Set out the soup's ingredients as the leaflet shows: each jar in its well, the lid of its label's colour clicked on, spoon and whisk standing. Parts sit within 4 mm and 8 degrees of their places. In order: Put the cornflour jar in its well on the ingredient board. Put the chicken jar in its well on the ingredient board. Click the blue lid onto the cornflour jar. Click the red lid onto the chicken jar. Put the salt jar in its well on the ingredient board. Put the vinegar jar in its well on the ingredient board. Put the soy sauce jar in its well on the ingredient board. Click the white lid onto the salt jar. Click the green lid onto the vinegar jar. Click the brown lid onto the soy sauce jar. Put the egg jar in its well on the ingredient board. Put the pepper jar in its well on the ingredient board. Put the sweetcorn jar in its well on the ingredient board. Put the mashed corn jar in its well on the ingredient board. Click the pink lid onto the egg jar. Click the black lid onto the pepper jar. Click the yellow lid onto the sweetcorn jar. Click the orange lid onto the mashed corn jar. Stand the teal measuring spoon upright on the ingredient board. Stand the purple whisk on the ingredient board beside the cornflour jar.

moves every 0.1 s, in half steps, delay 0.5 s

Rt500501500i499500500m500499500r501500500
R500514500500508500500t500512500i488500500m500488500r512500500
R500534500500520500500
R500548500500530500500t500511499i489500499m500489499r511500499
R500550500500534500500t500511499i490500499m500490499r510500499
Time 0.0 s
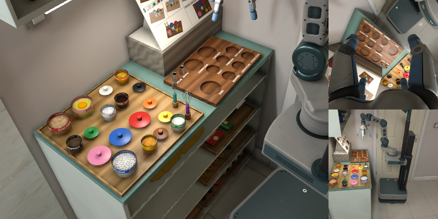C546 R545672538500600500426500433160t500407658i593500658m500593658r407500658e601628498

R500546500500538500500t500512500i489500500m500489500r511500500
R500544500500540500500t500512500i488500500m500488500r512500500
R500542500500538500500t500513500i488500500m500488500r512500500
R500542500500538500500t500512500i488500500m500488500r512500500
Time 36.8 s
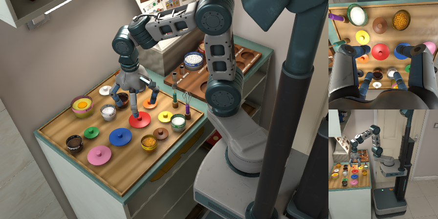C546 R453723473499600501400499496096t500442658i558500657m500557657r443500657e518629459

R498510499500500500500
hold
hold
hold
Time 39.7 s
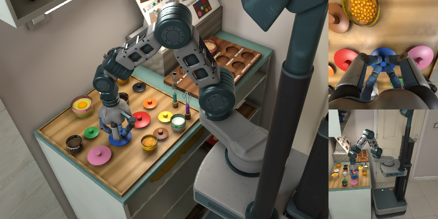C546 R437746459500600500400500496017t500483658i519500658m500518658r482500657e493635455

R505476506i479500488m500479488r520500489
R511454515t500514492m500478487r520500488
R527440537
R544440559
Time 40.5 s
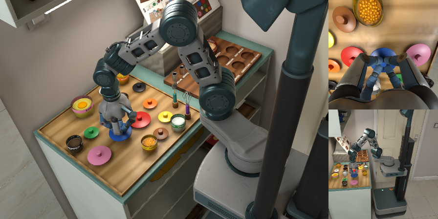C546 R438741461500600500400500496012t500485656i516500656m500516656r485500656e496633456

R569492589
R566496587
R566498587
R566500590500500500500
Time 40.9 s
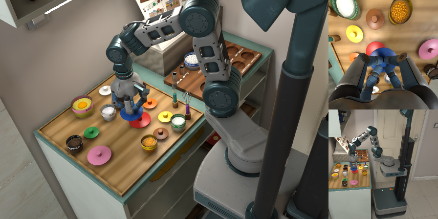C546 R451730478499600500400499496012t500485656i516500656m500516656r485500656e510630460

R566500590
R567500588
R567500588
R567500588
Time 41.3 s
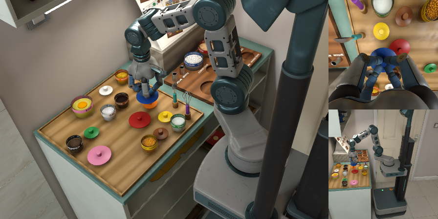C546 R463729494500600500400500496012t500485656i516500656m500516656r485500656e521630466

R567500588
R567500588
R567500588
R566500587
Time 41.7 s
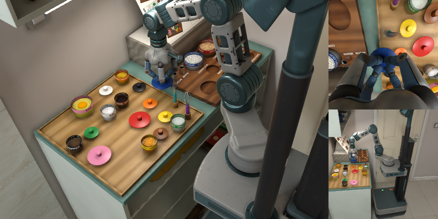C546 R477729513500600499400500496012t500485656i516500656m500516656r485500656e527631473

R566500587
R563500583
R551506569
R535510547
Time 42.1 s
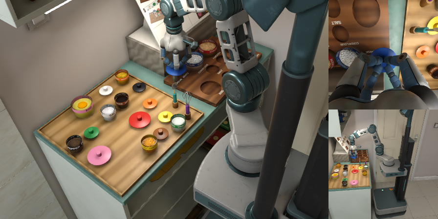C546 R493729534500600499400500496012t500485656i516500656m500516656r485500656e531633480

R517508525
hold
hold
hold
